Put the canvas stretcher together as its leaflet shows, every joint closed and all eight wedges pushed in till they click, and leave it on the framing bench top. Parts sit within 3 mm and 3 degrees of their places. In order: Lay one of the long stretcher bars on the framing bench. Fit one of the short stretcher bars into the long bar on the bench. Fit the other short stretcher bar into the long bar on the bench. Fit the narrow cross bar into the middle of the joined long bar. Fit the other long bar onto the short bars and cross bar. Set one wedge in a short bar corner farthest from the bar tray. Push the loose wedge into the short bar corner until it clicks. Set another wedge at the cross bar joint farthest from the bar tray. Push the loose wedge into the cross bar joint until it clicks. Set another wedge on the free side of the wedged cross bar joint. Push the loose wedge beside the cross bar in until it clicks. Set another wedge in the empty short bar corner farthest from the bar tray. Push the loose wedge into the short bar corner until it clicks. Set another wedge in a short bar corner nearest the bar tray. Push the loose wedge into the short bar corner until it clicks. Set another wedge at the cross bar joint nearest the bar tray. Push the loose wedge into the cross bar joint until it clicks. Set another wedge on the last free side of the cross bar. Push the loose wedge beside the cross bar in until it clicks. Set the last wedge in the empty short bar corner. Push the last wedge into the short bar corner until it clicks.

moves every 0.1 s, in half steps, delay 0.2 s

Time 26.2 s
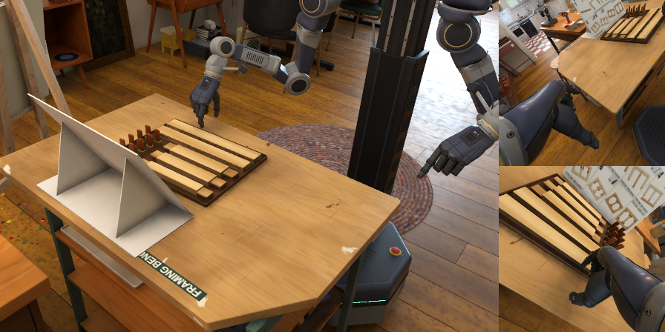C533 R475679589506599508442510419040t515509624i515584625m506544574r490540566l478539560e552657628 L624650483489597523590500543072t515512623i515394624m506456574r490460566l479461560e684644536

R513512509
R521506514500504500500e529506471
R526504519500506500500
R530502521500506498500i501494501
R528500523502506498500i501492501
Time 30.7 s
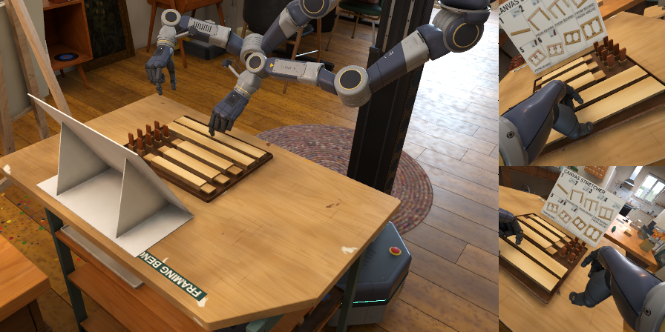C533 R440658606516595474455483412040t515509624i515584625m506544574r490540566l478539560e514636641 L484676571480597516562500579028t515483625i515424625m506456574r490460566l479461560e579623542

hold
hold
hold
hold
L504498496
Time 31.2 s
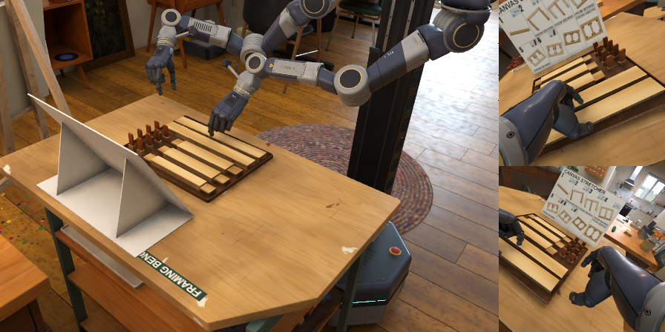C533 R440658605516595474455483412040t515509624i515584625m506544574r490540566l478539560e514636641 L484676571480597516562500579028t515483625i515424625m506456574r490460566l479461560e579623542

R504496498 L505496494
hold
R504498500
L504498500
hold
L504504502
L505516507
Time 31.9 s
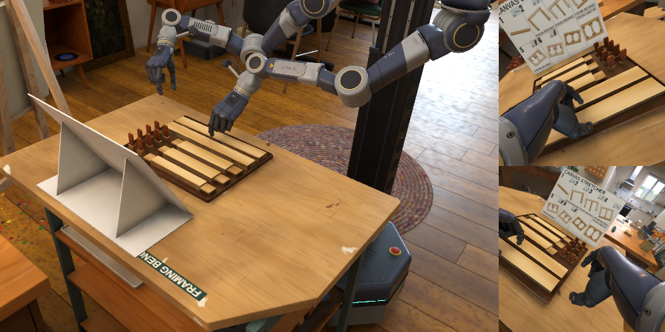C533 R440658605516595474455483412040t515509624i515584625m506544574r490540566l478539560e514636641 L484676570480597516562500579028t515483625i515424625m506456574r490460566l479461560e579623541

L507524509500500502500
L505520507
L506512503
hold
hold
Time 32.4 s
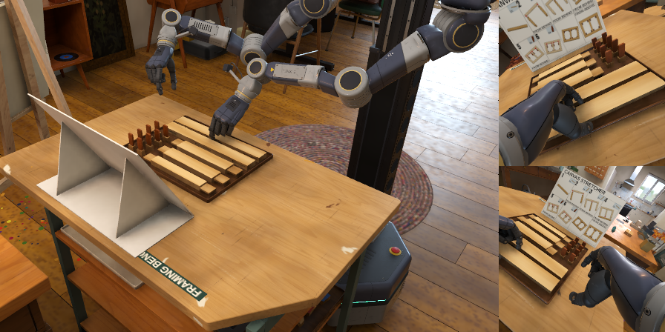C533 R440658605516595474455483412040t515509624i515584625m506544574r490540566l478539560e514636641 L485680572479596516562500579028t515483625i515424625m506456574r490460566l479461560e579624543

L498500496
L499500494
L502500498i500498501
L504504502t500493500i500504501
L504508502
